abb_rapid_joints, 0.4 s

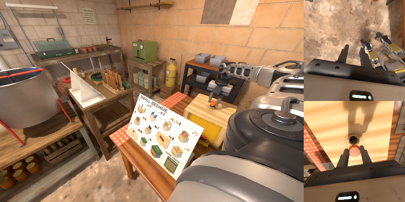R joints 79 100 -95 59 -79 78 -136, 213 -721 244, 1 1 -100, -100 -7 -1, 34. L joints 96 50 -92 112 -85 91 23, 409 190 328, 0 0 -100, -63 -77 0, 34. Torso joints 464. Base. Head -46 36. Camera 101 -63 642, 57 -58 -58, -72 -70 0
T_ROB_R: MoveAbsJ [78.6,100.4,-94.5,59.4,-79.4,77.7,-136.2], vmax, fine, tool0;
T_ROB_R: g_MoveTo 34.2;
T_ROB_L: MoveAbsJ [96.3,49.7,-91.6,111.8,-85.0,91.3,22.8], vmax, fine, tool0;
T_ROB_L: g_MoveTo 33.7;
Set_torso [464.1];
Set_base [0.0,0.0,0.0];
Set_head [-45.9,35.5];

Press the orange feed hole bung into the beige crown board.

T_ROB_R: MoveAbsJ [77.9,96.9,-95.7,51.4,-77.5,77.0,-141.2], vmax, fine, tool0;
T_ROB_R: g_MoveTo 24.2;
